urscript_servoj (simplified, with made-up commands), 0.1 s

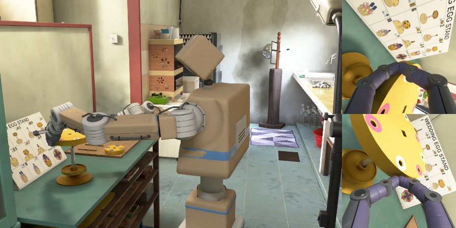R joints 53 11 -39 87 -35 -44 91, 618 -11 221, 75 53 -39, 59 -30 75, 0, tips 0 -6 144, 0 3 145. L joints 87 26 -72 53 -44 -4 -100, 711 187 225, 71 -43 -56, 51 -24 83, 0, tips 0 6 144, 0 -4 145. Torso joints 447. Base. Camera -378 1353 691, 38 -90 -23, -92 -39 -1
right: servoj([0.9329, 0.1842, -0.6754, 1.5212, -0.6141, -0.7614, 1.5936])
right: rq_move(255)
right: set_thumb([0.000, -0.006, 0.144])
right: set_index([0.000, 0.003, 0.145])
left: servoj([1.5103, 0.4510, -1.2504, 0.9260, -0.7606, -0.0779, -1.7515])
left: rq_move(255)
left: set_thumb([0.000, 0.006, 0.144])
left: set_index([0.000, -0.004, 0.145])
set_torso([0.447])
set_base([0.000, 0.000, 0.0000])

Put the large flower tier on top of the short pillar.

right: servoj([0.9406, 0.1678, -0.6853, 1.5013, -0.5938, -0.7464, 1.5811])
right: set_thumb([0.000, 0.022, 0.124])
right: set_index([0.000, -0.038, 0.111])
left: servoj([1.5071, 0.4443, -1.2482, 0.9431, -0.7620, -0.0752, -1.7477])
left: rq_move(254)
left: set_thumb([0.000, -0.022, 0.125])
left: set_index([0.000, 0.038, 0.111])
set_base([0.000, 0.000, -0.0002])
